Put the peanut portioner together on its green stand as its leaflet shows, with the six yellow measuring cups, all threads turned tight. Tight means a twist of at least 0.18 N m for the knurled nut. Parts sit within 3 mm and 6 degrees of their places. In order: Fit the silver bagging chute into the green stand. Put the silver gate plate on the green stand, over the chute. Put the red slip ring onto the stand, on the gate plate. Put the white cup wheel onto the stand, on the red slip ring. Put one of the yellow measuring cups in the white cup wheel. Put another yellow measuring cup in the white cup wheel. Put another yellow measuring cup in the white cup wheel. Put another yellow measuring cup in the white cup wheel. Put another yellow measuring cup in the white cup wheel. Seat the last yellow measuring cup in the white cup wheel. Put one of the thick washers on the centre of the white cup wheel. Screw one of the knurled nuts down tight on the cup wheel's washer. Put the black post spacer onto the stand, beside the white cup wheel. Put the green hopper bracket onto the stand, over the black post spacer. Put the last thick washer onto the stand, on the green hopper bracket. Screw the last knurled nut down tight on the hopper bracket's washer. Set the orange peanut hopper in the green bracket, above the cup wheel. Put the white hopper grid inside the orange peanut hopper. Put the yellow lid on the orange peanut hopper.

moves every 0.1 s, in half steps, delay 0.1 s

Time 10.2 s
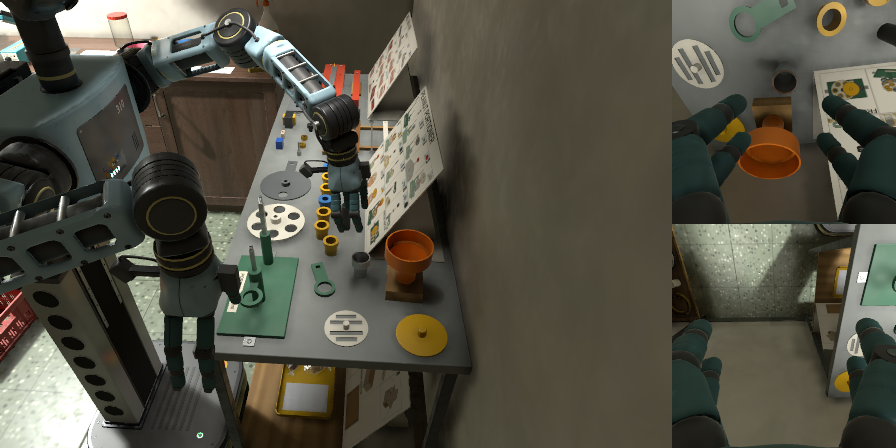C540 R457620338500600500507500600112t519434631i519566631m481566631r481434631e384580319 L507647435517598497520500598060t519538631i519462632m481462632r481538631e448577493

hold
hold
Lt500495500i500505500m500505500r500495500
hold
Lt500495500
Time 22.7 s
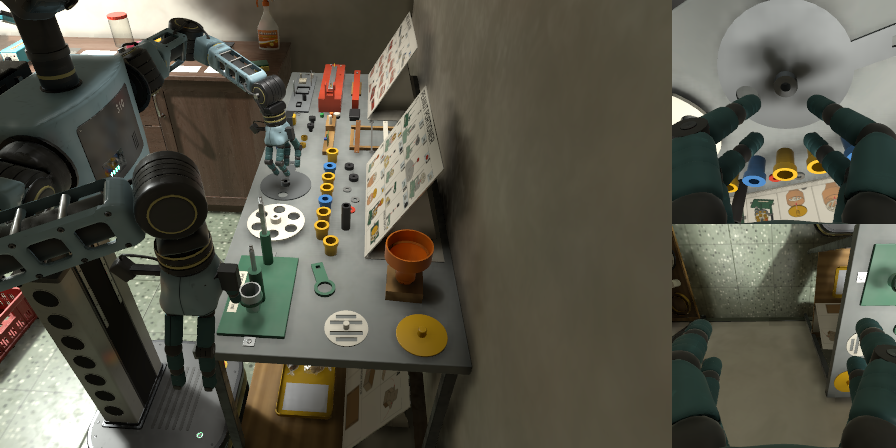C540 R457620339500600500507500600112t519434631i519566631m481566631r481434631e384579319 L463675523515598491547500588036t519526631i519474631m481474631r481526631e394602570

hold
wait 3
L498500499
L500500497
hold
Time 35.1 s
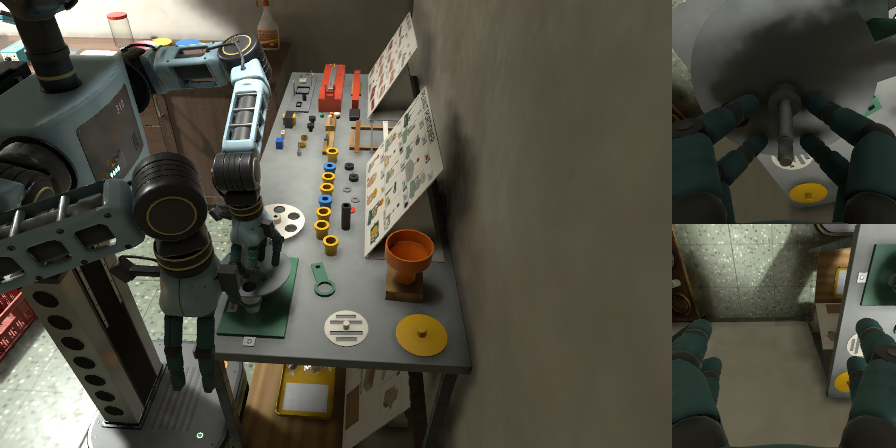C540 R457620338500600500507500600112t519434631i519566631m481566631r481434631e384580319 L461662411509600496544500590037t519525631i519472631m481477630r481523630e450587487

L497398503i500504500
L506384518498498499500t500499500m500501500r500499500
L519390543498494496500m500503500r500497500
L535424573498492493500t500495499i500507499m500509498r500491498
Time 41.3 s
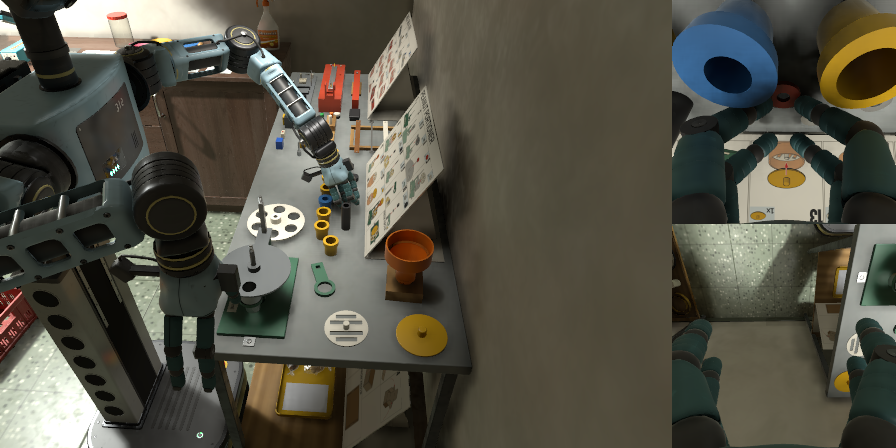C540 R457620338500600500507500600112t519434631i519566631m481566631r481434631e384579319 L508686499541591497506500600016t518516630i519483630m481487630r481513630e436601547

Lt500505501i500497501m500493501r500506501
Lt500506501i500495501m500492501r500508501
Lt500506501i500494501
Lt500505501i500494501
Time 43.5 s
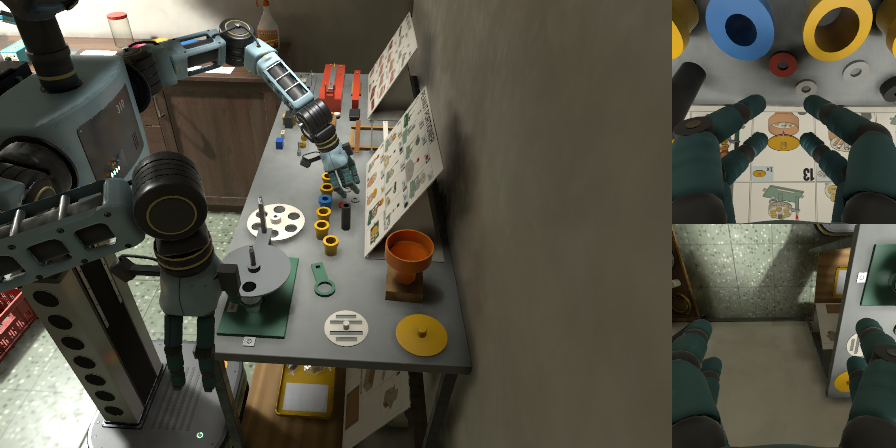C540 R457620338500600500507500600112t519434631i519566631m481566631r481434631e384580319 L508676500541591498506500600030t519524632i519477631m481477631r481523631e433598550

Lt500533501i500469501m500466501r500531501
Lt500526498i500468497m500467497r500531497
Lt500515496r500521496
Lt500509497
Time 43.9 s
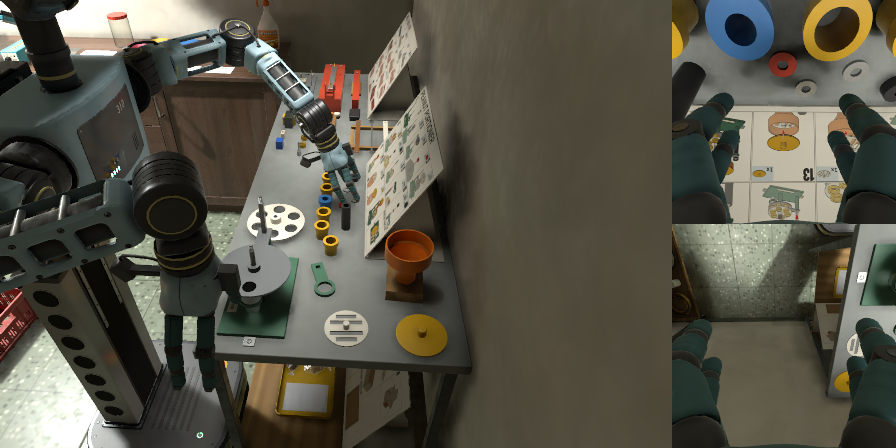C540 R457620338500600500507500600112t519434631i519566631m481566631r481434631e384580319 L508676500541591498506500600086t518553635i519451634m481451635r481549635e433598550

hold
hold
L496488502499500502500t500488500i500511500m500511500r500488500
L494482500t500488500r500488500
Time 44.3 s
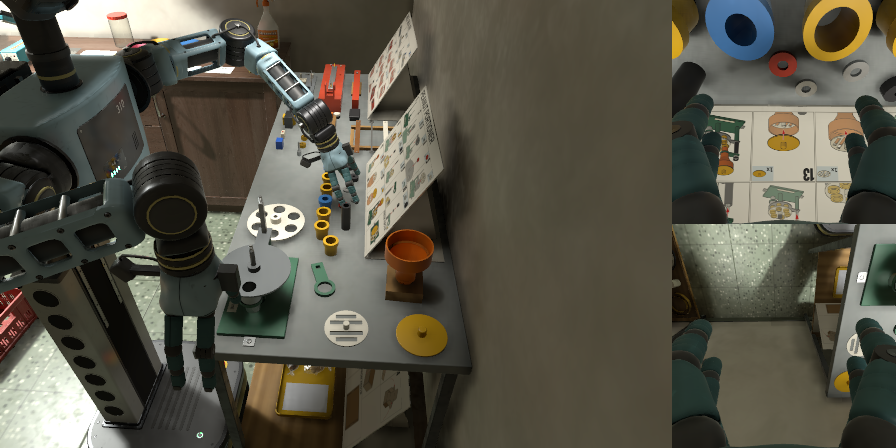C540 R457620338500600500507500600112t519434631i519566631m481566631r481434631e384580319 L508676500541591498506500600112t518566631i519435631m481434631r481565631e433598550

L489498501499502504500t500490500i500511500m500511500r500489500
L484524500500502506500t500490499i500510499m500510499r500490499e505500494
L484540500500500506500t500489498i500510500m500510500r500489498
L490540499500500506500t500489493i500510495m500510496r500489493
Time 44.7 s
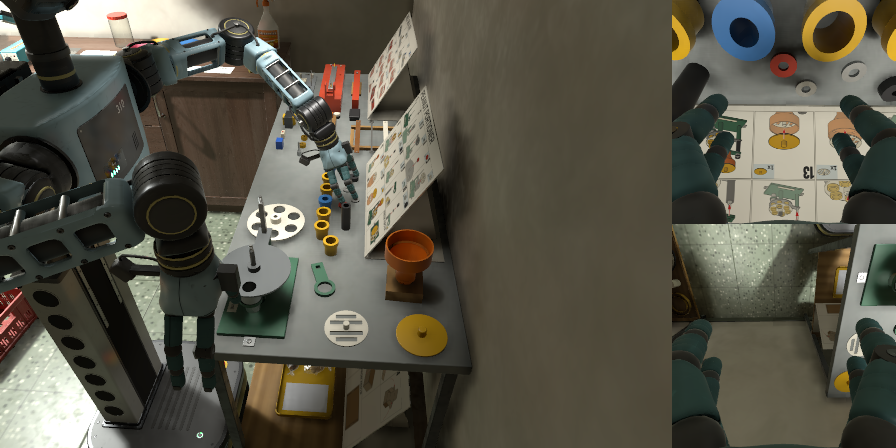C540 R457620338500600500507500600112t519434631i519566631m481566631r481434631e384580319 L507675500540592497507500600090t519553632i519447632m481446632r481553631e432597551

L494526500t500485485i500511488m500511489r500486486
L494514500t500485483i500517482m500515484r500484483
Lt500488487i500514485m500515484r500487486
Lt500493492i500511489m500512488r500491490
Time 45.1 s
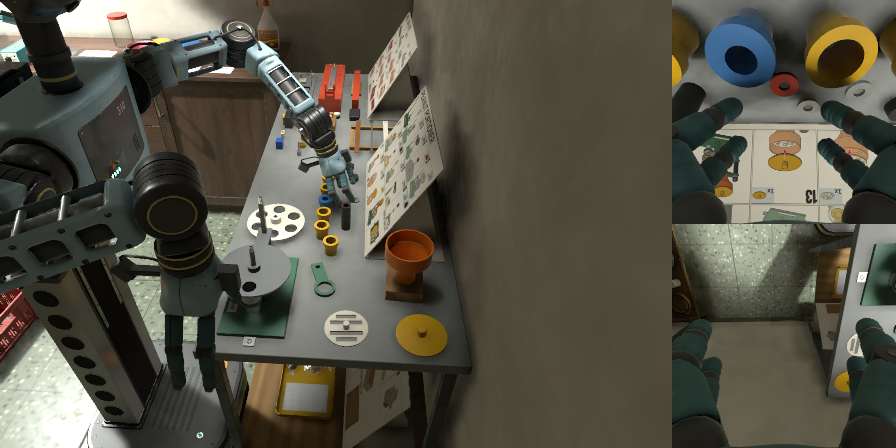C540 R457620338500600500507500600112t519434631i519566631m481566631r481434631e384580319 L505681500537593497507500600053t519532618i519463622m481462623r481534620e434598550

Lt500498497i500504495m500508492r500497496
Lt500498498i500502497m500502497r500498497
L499500502t500499499i500502497m500502497
Lt500498499i500502499m500501499r500498499
Lt500499500i500501499
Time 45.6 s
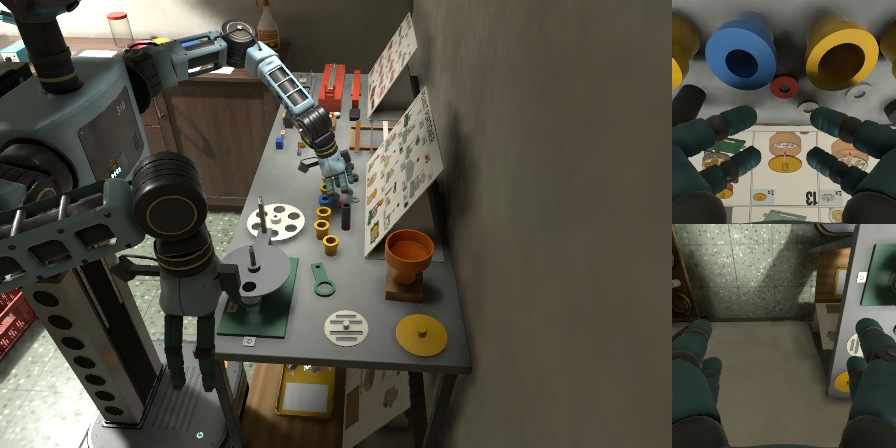C540 R457620338500600500507500600112t519434631i519566631m481566631r481434631e384580319 L505681500537593497507500600034t519525609i519474610m481475610r481525610e434598549

Lr500499500
L502506501t500501500
L507522501
L514540499501500498500
L518550500
L518550500
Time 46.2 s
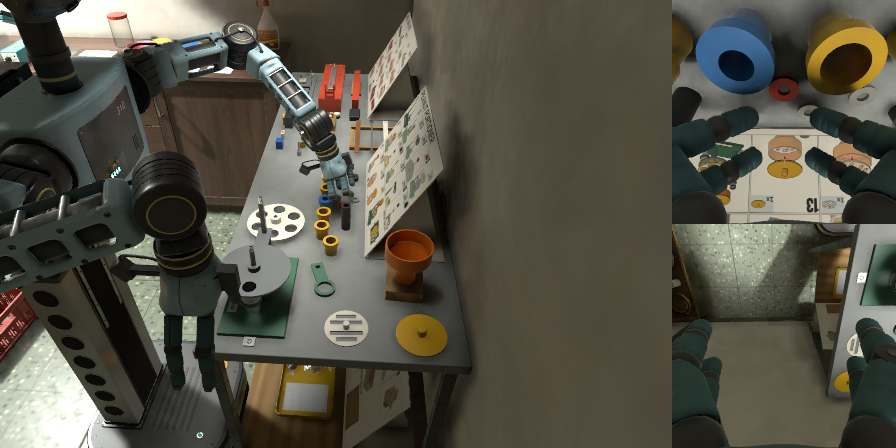C540 R457620338500600500507500600112t519434631i519566631m481566631r481434631e384580319 L506684500537593497507500600034t519525609i519475610m481475610r481524610e435600548

L513538500500498497500
L508528499
L504520501
L504514501
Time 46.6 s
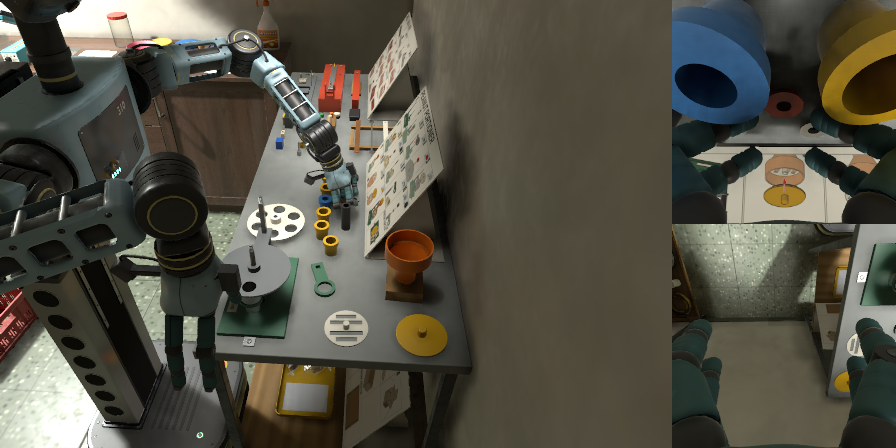C540 R457620338500600500507500600112t519434631i519566631m481566631r481434631e384580319 L509691500537593498506500600034t519525609i519475610m481475610r481524610e437603545

L502508501
hold
hold
Lt500495500i500505500m500504499r500496499
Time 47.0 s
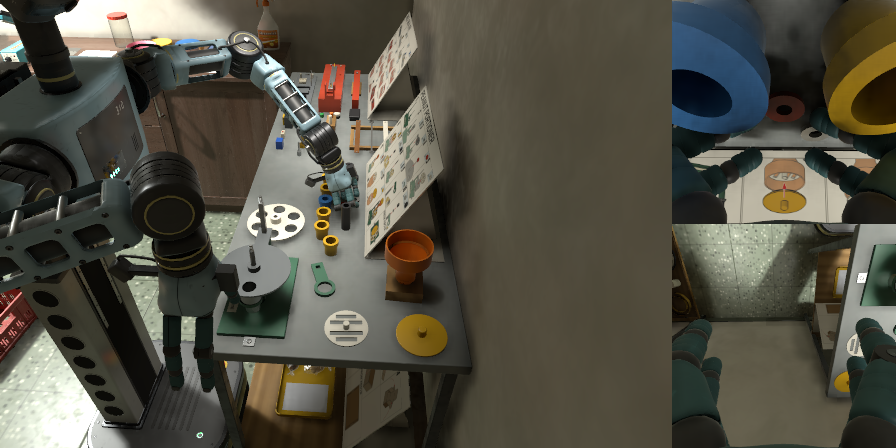C540 R457620338500600500507500600112t519434631i519566631m481566631r481434631e384580319 L510691500538593498506500600033t519525609i519476609m481475610r481524610e438604545

L499504502
L499502502m500505500r500495500
Lt500496501i500504501m500505500r500495500
Lt500496501i500504501m500505500r500495500
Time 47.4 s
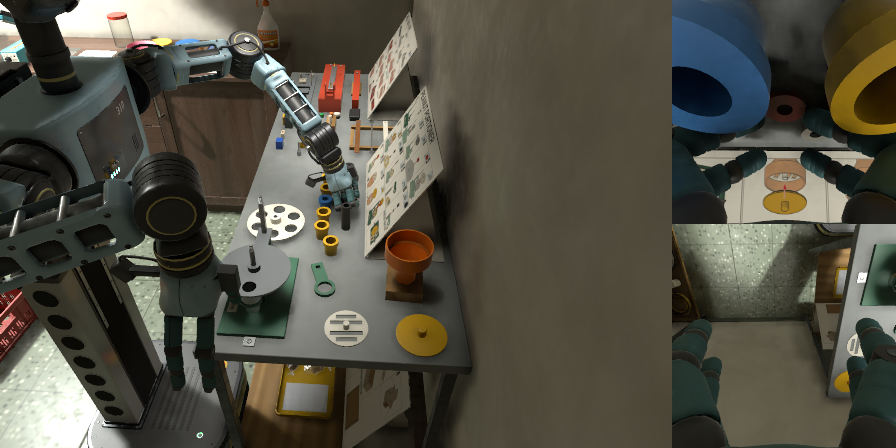C540 R457620338500600500507500600112t519434631i519566631m481566631r481434631e384580319 L510692500538593498506500600024t519520608i519480608m481480609r481520609e438604544

Lt500496501i500504501m500505500r500495500
L497500500t500495500i500505500m500505500r500495500
Lt500501500i500499500m500505500r500495500
Lm500505500r500495500
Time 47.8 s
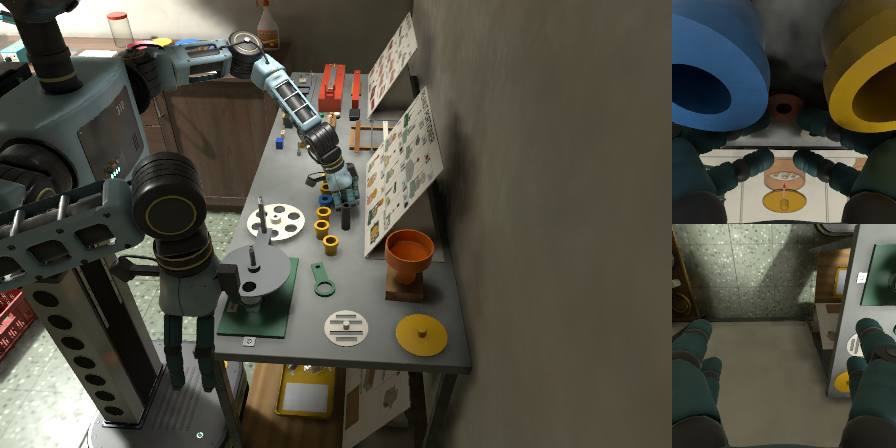C540 R457620338500600500507500600112t519434631i519566631m481566631r481434631e384580319 L510691500538593498506500600016t519516609i519483609m481486609r481514609e438604545

Lm500505500r500495500
Lm500505500r500495500
L497500503m500505500r500495500
Lm500505500r500495500
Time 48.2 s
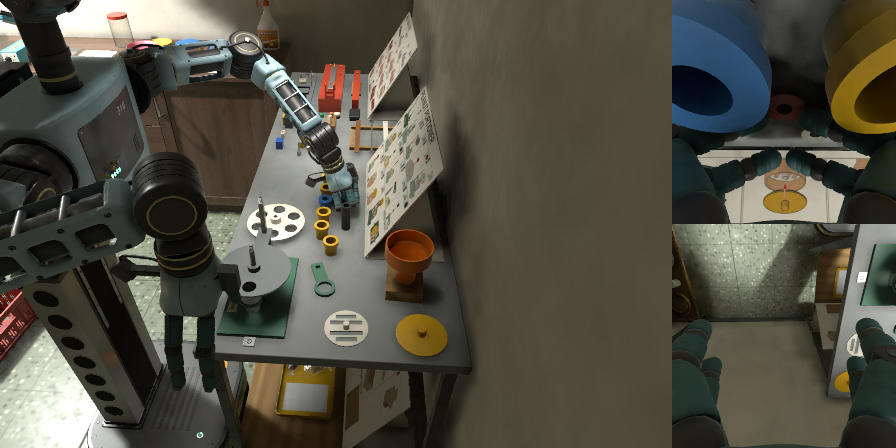C540 R457620338500600500507500600112t519434631i519566631m481566631r481434631e384580319 L510692499538593498506500600019t519517609i519482609m481491609r481509609e438604545

Lt500499500i500502500m500501499r500499499
Lt500497499i500504498m500502497r500498497
hold
L497502500i500504498m500503497r500497497
Lt500497499i500505498m500504498r500496498
Lm500504498r500496498
L499500502t500496498i500506497m500504497r500496497
Li500507497m500505497r500495497
Li500507496m500506496r500494496
Lt500495497i500508496
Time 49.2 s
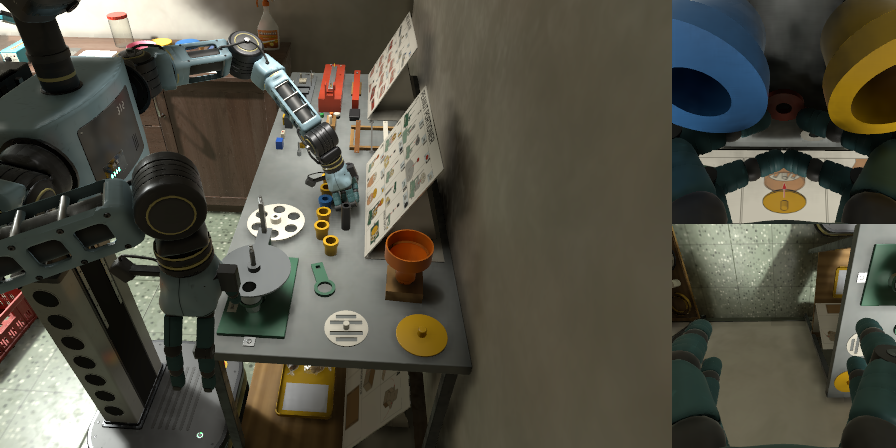C540 R457620338500600500507500600112t519434631i519566631m481566631r481434631e384580319 L510691500538593498506500600016t519516608i519484608m481494608r481506608e438604545

Li500509495m500507495r500493495
Lt500494497
hold
L497498500
L497492500
L499486502t500495497m500506496r500494496
L499476502t500497498i500506497m500504498r500496498
L495458496500502500500t500498499i500505498m500503499r500497499
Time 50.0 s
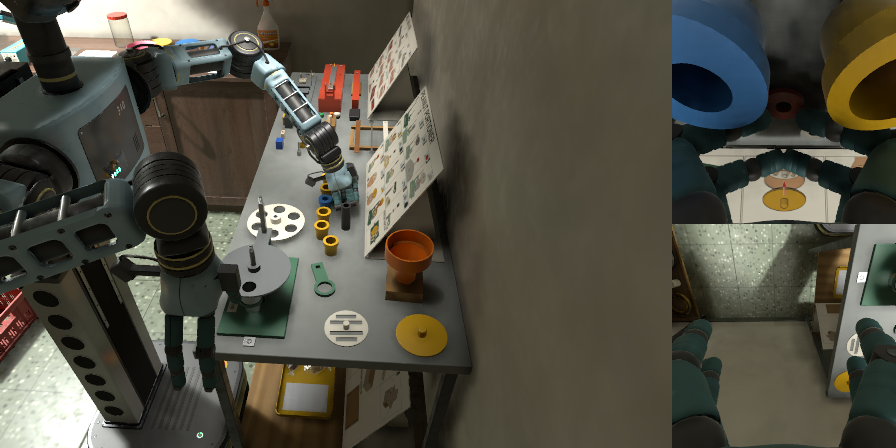C540 R457620338500600500507500600112t519434631i519566631m481566631r481434631e384580319 L510691500538593498506500600016t519515609i519484608m481494608r481505608e438603545

L494438489e495472509
L481426467500508500500t500498499i500503499m500505497r500495497e496466505
L469426444500512500500t500498501i500501502m500502500r500498500e500466500
L469446447500512500500t500497502i500503503e503478497
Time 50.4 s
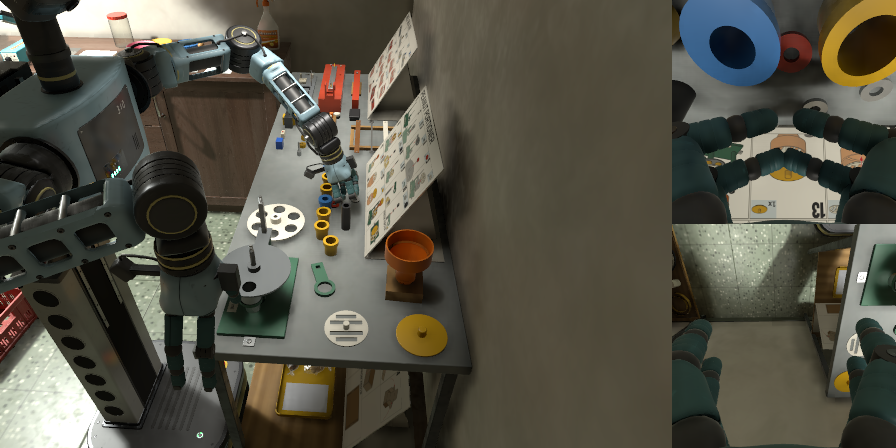C540 R457620338500600500507500600112t519434631i519566631m481566631r481434631e384580319 L509683498538592497507500600009t519513607i519488607m481494609r481506609e436600547

Lt500497502i500503502m500502500r500498500e501486496
Lt500496501i500504501
Lt500495500i500505500
Lt500495500
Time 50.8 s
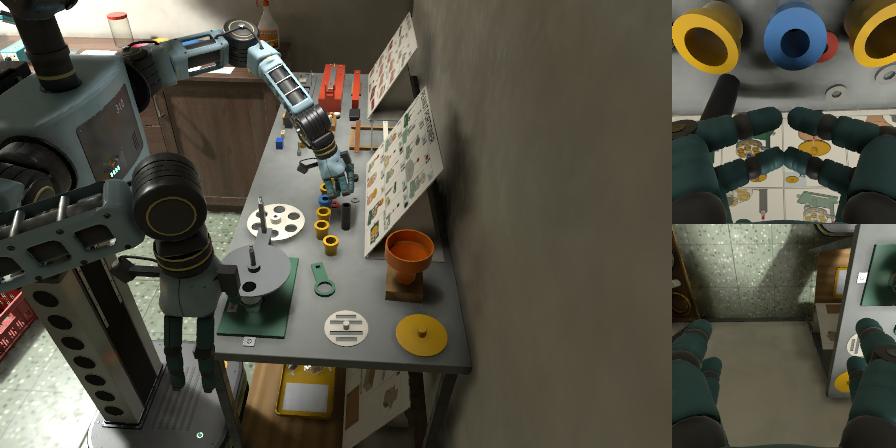C540 R457620338500600500507500600112t519434631i519566631m481566631r481434631e384580319 L505676491538592496512500599002t519509609i519492609m481493610r481506610e436597546

Lt500499499i500502498m500505497r500495497
Lt500499498i500502498
L497496503m500504497r500496497
L498484506t500504500i500497500m500497499r500503499
L498478514500496500500t500511501i500487501m500487500r500513500
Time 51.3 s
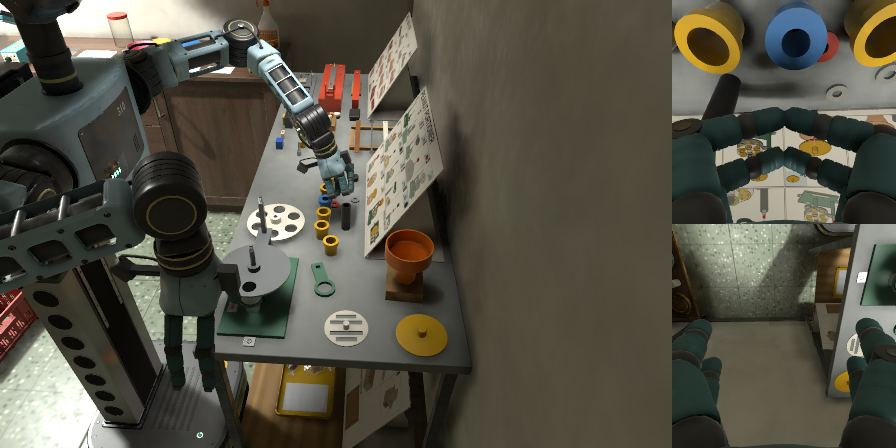C540 R457620338500600500507500600112t519434631i519566631m481566631r481434631e384580319 L505676491538592495513500599000t519507609i519494609m481494610r481506610e436597546

L498498533500492500500t500514501i500483501m500483500r500517500
L498524548499490502500t500513501i500485501m500484500r500516500
L498540548499490502500t500508500i500491500
L496540539m500496499r500504499
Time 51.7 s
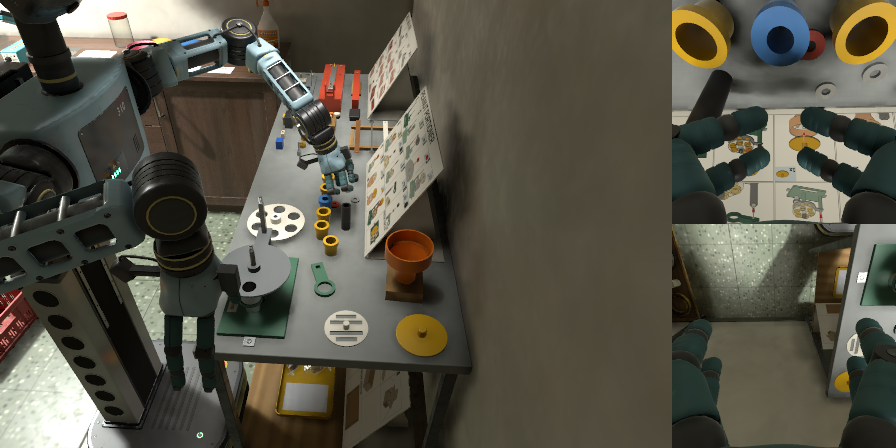C540 R457620338500600500507500600112t519434631i519566631m481566631r481434631e384580319 L505675495538593496510500600025t519521610i519479610m481479610r481521610e435597548

L498528524
hold
hold
hold
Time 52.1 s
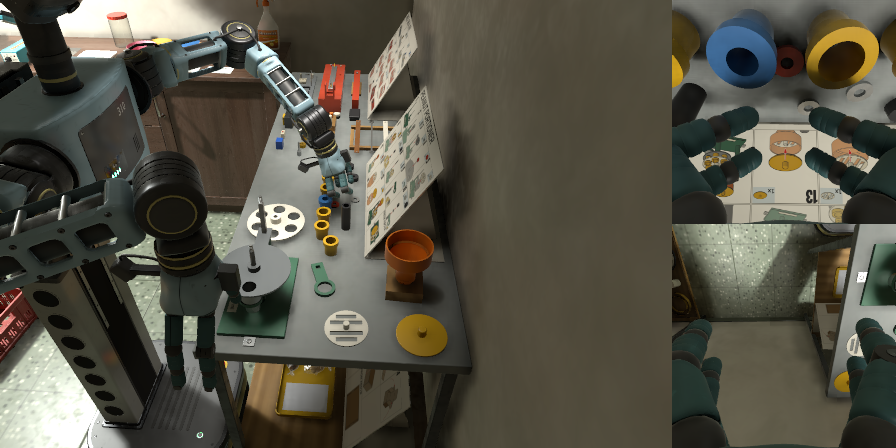C540 R457620338500600500507500600112t519434631i519566631m481566631r481434631e384580319 L505681500537593497507500600033t519524610i519475610m481475609r481524609e433599550

hold
Lt500501500m500500501r500501501
Lt500506508i500494508m500494508r500506508
Lt500519517i500481517m500481518r500520518
Lt500531520i500467520m500467520r500533520
Lt500533513i500467514m500467514r500533514
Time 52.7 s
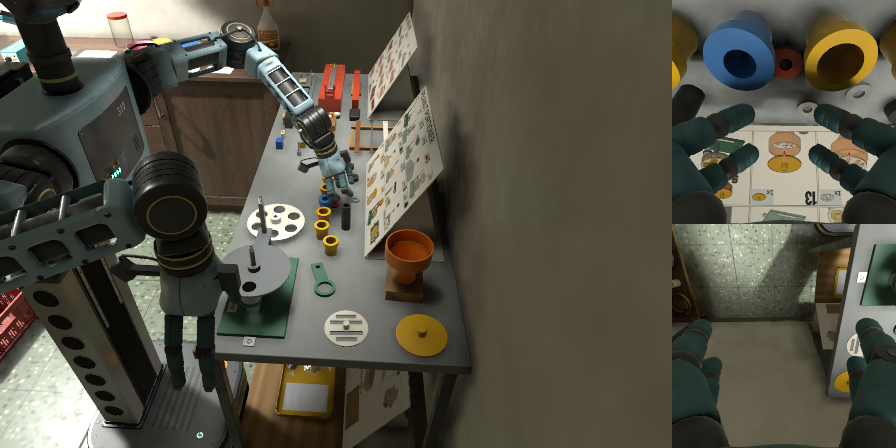C540 R457620338500600500507500600112t519434631i519566631m481566631r481434631e384580319 L505681500537593497507500600048t519532619i519468618m481469618r481531618e433599550

Li500479506m500479506r500521506
Lt500510500i500488501m500488501r500512501
hold
hold
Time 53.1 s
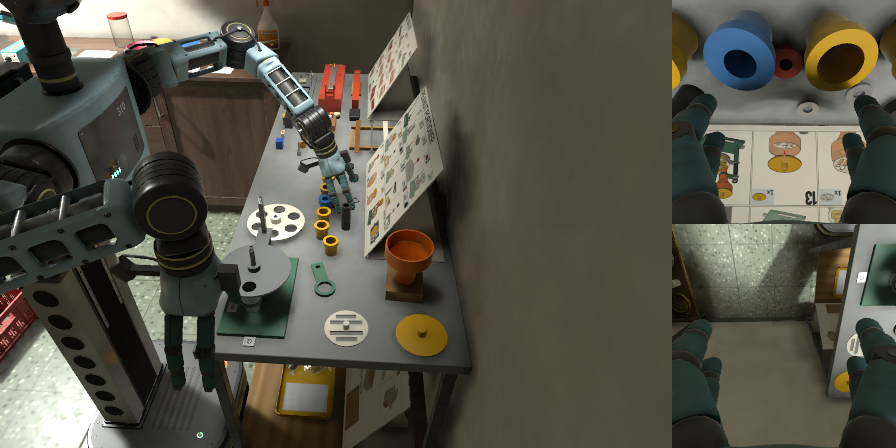C540 R457620338500600500507500600112t519434631i519566631m481566631r481434631e384580319 L505681500537593497507500600112t519565632i519437632m481437632r481564632e433599550

L496480502
L493462505501506498500t500494500i500506500m500506500r500494500
L480446514500526497500t500488500i500512500m500512500r500488500
L465442525500552494500
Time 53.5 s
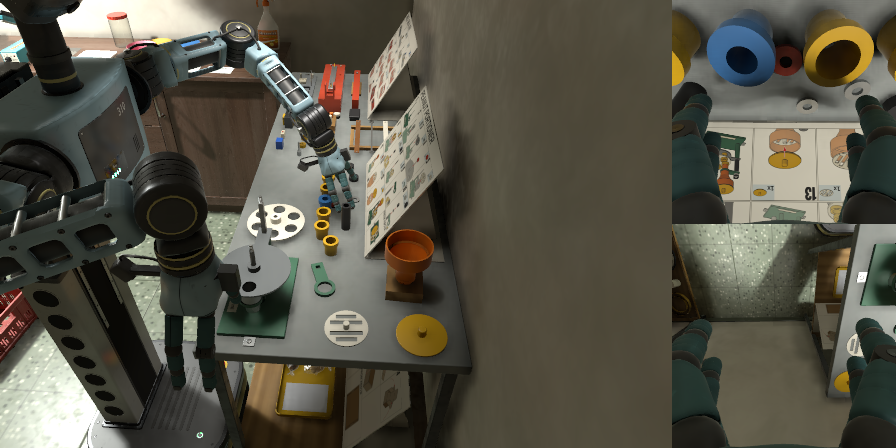C540 R457620338500600500507500600112t519434631i519566631m481566631r481434631e384580319 L505679500537593497507500600112t519564632i519435632m481435632r481565632e433598551

L450446536497576492500t500490499i500510499m500510499r500490499
L441454544495588490500t500489499i500510499m500510499r500490499
L441464544495588490500t500489500i500510500m500511500r500489500
L448476539495582490500t500488500i500511500m500512500r500489500
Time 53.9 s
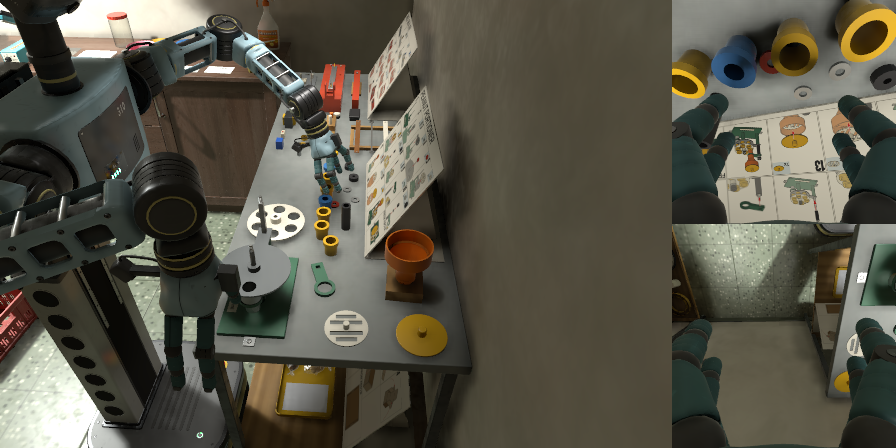C540 R457620338500600500507500600112t519434631i519566631m481566631r481434631e384580319 L499670504537591484540500592084t519549631i519449631m481449631r481551631e421597560

L461492530495564493500t500488500i500512500m500512500r500488500
L472506521497546495500t500489500i500511500m500511500r500489500
L482510511497526497500t500495500i500510500m500510500r500490500
Lt500497500i500505500m500505500r500495500
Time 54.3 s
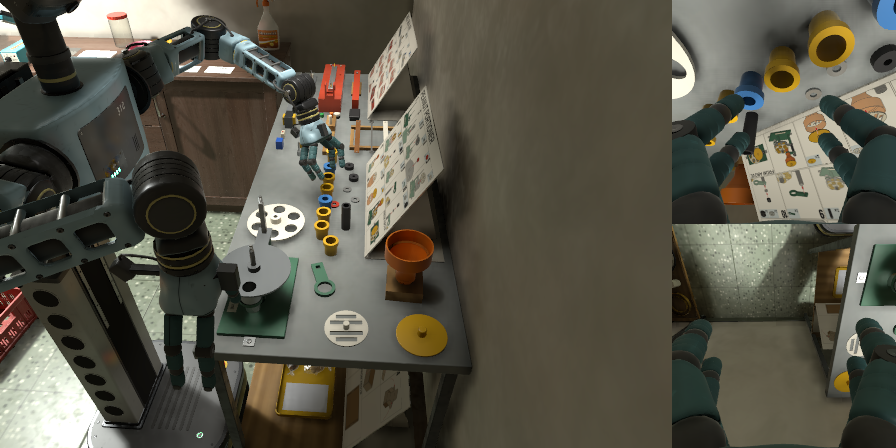C540 R457620339500600500507500600112t519434631i519566631m481566631r481434631e384580319 L492668509532589468571499570057t519535631i519462631m481463631r481538631e411599566

Lt500499500i500501500m500501500r500499500
Lt500495499i500506499m500506499r500494499
Lt500499500i500501500m500501500r500499500
Lt500496500i500507499m500507499r500493499
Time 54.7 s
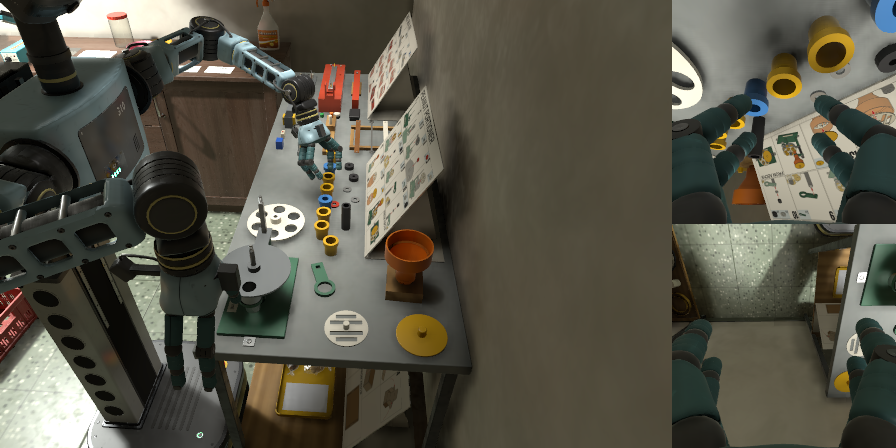C540 R457620339500600500507500600112t519434631i519566631m481566631r481434631e384580319 L491669510531589466575500566045t519530631i519468631m481469631r481531631e410600566

L500502500t500501500i500500501m500499500r500501500
L505516494i500499500r500501500e519494490
L510534488502500501500t500502500i500498500
L516546482
L515548479
